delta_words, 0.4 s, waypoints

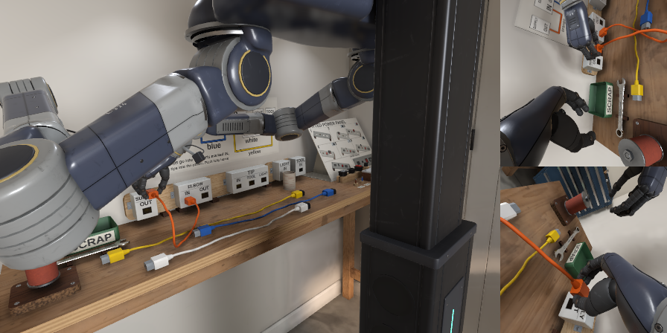R -307 235 798, -30 88 36, -79 -2 -61, 25, tips 15 26 125, 24 66 126, 7 66 125, -10 43 56, -22 42 51. L -432 159 599, -46 88 7, -14 0 -99, 38, tips 16 -20 124, 23 -73 126, 7 -73 125, -10 -41 65, -21 -39 59. Base. Camera 1250, -1 21 98, 100 6 0

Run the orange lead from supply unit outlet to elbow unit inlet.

R left 13 down 60 away 19 tipaway 0 close 15t501513497i499493498m500494498r499500500l500500500 L right 0 tipaway 0 open 1t500500500m499501499r500500500l500499500 B500500500
